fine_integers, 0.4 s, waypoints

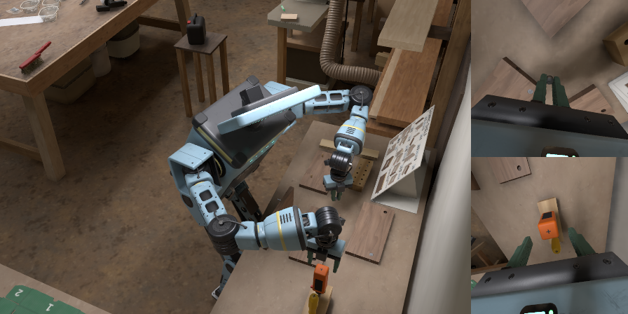R 592 -237 1039, 0 0 -100, 97 25 0, 72. L 395 203 839, 1 0 -100, 65 76 1, 13. Base. Camera 983 -1032 2312, -50 54 -68, 76 65 -5
59218,-23677,103870,19142,24840,1,7183,39495,20282,83851,10939,29377,102,1270,0,0,0

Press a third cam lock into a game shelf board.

59241,-23719,103807,19143,24838,20,7183,41852,12544,89645,4766,30997,177,0,-9,4,2
